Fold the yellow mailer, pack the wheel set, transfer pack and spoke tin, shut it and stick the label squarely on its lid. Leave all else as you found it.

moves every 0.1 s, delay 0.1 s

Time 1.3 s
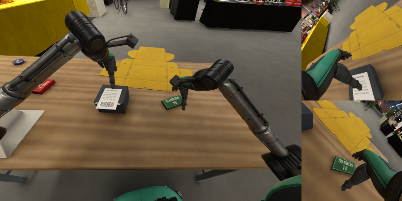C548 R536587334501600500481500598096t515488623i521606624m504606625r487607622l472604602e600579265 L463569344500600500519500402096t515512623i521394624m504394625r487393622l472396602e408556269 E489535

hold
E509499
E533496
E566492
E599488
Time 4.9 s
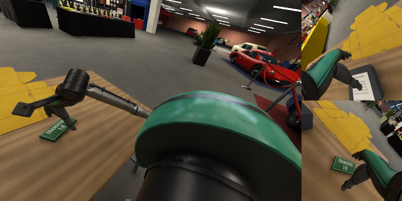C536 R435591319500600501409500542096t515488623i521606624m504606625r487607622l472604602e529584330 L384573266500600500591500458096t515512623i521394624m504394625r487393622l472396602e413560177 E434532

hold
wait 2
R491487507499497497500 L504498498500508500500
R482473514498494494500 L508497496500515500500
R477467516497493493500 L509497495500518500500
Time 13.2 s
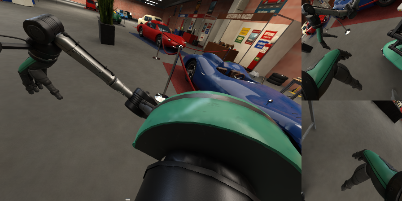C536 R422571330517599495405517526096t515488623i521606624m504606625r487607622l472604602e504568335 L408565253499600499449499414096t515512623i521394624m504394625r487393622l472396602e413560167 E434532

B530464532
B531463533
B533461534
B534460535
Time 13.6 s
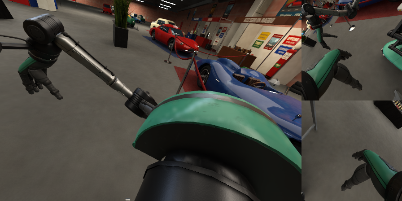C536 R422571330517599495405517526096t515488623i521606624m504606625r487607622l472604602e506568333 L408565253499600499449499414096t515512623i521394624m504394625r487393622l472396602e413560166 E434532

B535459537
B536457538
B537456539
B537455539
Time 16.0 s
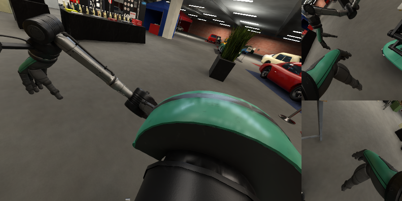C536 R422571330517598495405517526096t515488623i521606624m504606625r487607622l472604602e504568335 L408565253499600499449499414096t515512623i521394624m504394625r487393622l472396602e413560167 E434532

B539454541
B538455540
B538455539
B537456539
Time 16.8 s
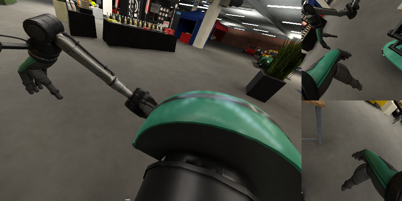C536 R422571330517599495405517526096t515488623i521606624m504606625r487607622l472604602e504568336 L408565253499600499449499414096t515512623i521394624m504394625r487393622l472396602e413560167 E434532

B531463533
B529464532
B528466530
B527468528
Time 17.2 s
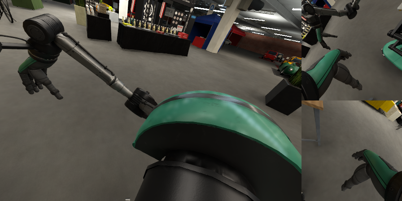C536 R422571330517598495405517526096t515488623i521606624m504606625r487607622l472604602e506568333 L408565253499600499449499414096t515512623i521394624m504394625r487393622l472396602e413560166 E434532

B526469527
B525470526
B523472525
B521474523
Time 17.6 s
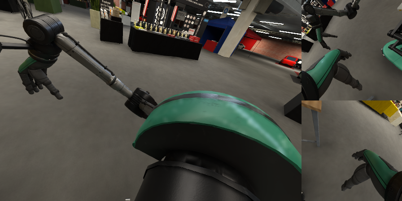C536 R422571330517598495405517526096t515488623i521606624m504606625r487607622l472604602e506568334 L408565253499600499449499414096t515512623i521394624m504394625r487393622l472396602e413560166 E434532

B519476521
B518478519
B517480517
B515482516
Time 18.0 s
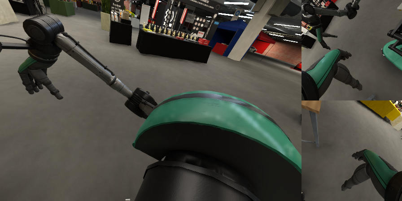C536 R422571330517599495405517526096t515488623i521606624m504606625r487607622l472604602e505568334 L408565253499600499449499414096t515512623i521394624m504394625r487393622l472396602e413560167 E434532

B513484514
B511486512
B509488510
B508490509
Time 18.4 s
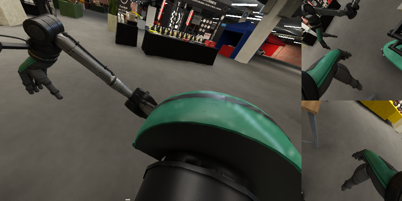C536 R422571330517598495405517526096t515488623i521606624m504606625r487607622l472604602e505568335 L408565253499600499449499414096t515512623i521394624m504394625r487393622l472396602e413560167 E434532

B507492507
B505494505
B502497503
hold
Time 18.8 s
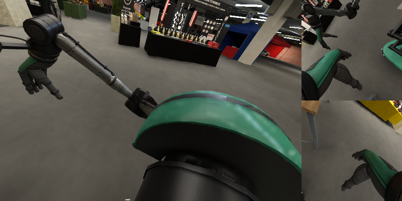C536 R422571329517598495405517526096t515488623i521606624m504606625r487607622l472604602e504568335 L408565253499600499449499414096t515512623i521394624m504394625r487393622l472396602e414560167 E434532

hold
hold
hold
hold
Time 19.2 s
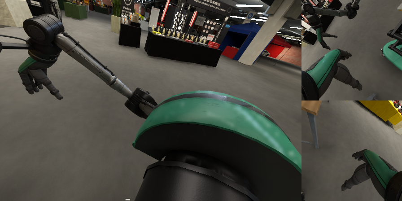C536 R422571330517599495405517526096t515488623i521606624m504606625r487607622l472604602e504568336 L408565253499600499449499414096t515512623i521394624m504394625r487393622l472396602e413560167 E434532

E507500
E528502
E560504
E594507
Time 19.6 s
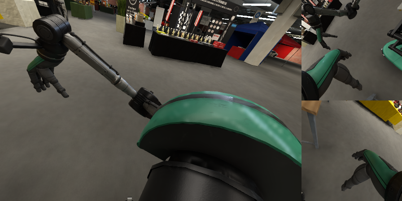C538 R432570337516599494408517536096t515488623i521606624m504606625r487607622l472604602e515568335 L411564263499600499441499419096t515512623i521394624m504394625r487393622l472396602e408560177 E440532

E621508
E636509
E636510
E623509
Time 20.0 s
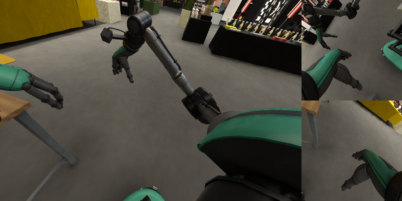C545 R489568356511599487434517573096t515488623i521606624m504606625r487607622l472604602e562565316 L437562299499600499411499455096t515512623i521394624m504394625r487393622l472396602e394557224 E467534

E597507
E562504
hold
hold
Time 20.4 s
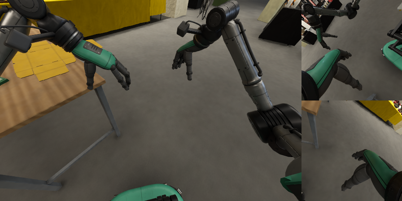C549 R541566350505599484469517593096t515488623i521606624m504606625r487607622l472604602e592564285 L470560319499600500400499494096t515512623i521394624m504394625r487393622l472396602e402556266 E491535

hold
hold
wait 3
B501499501
B502497502
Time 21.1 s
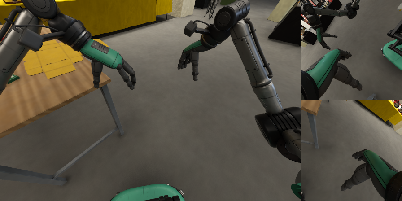C549 R542566350505599484470517594096t515488623i521606624m504606625r487607622l472604602e593564284 L471560319499600500400499495096t515512623i521394624m504394625r487393622l472396602e402556268 E491535

B504495504
B505493506
B507491508
B509488510
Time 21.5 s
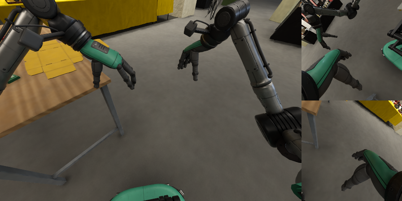C549 R542566350505599484470517594096t515488623i521606624m504606625r487607622l472604602e593564284 L471560319499600500400499495096t515512623i521394624m504394625r487393622l472396602e402556268 E491535

B511486512
B513484514
B515482516
B516480517
